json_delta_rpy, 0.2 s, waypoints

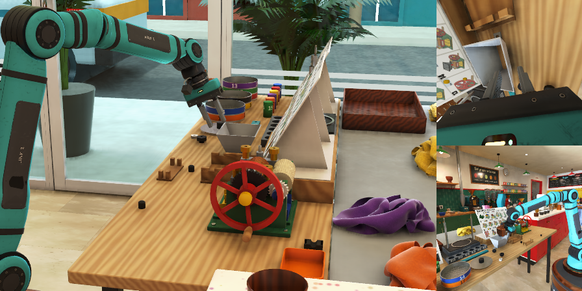R 536 584 889, 42 -4 -90, -90 6 -43, 34. Base. Camera 775 -1351 1414, -11 95 -30, 99 12 1

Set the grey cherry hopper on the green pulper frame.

{"arm": {"position": {"x": 13.1, "y": 0.9, "z": -21.8}, "rotation": {"roll": 0.6, "pitch": -0.2, "yaw": 0.0}}}
